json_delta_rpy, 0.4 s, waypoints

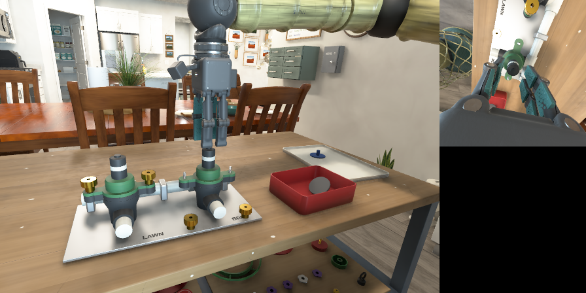R 636 169 971, 0 0 -100, 98 -20 0, 42. Camera 221 424 1105, 79 -53 -31, -55 -83 4

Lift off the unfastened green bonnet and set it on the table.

{"arm": {"position": {"x": 0.7, "y": -0.3, "z": -40.6}}}
